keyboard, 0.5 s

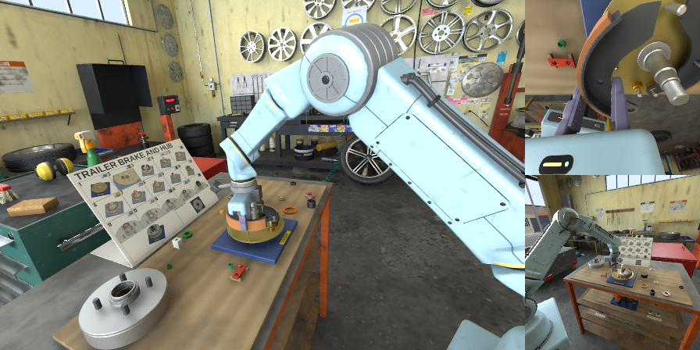R -65 340 566, 0 100 0, 21 0 98, 33. Base. Camera 451, -3 36 93, 100 8 0

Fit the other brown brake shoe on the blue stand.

> d6 r4 w16 x13
